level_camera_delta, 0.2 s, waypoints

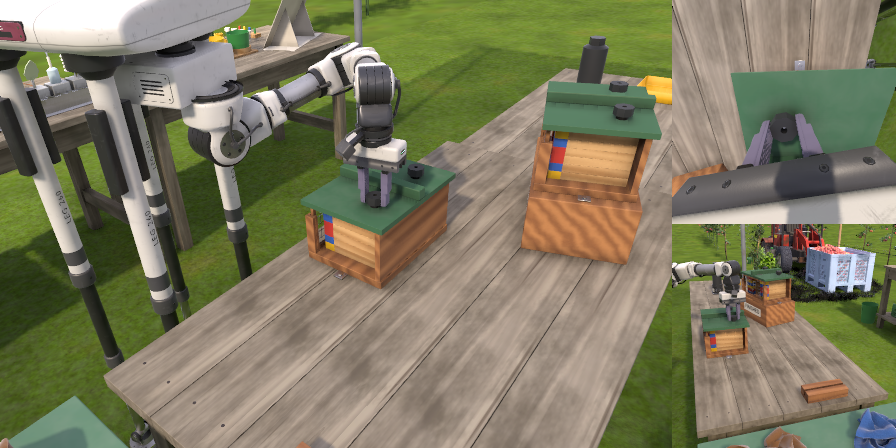R 52 502 894, 0 100 0, -89 0 46, 33. Base. Camera 672, -3 53 85, 100 5 0

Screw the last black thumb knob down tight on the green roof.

R501500501500560499468 B500500500
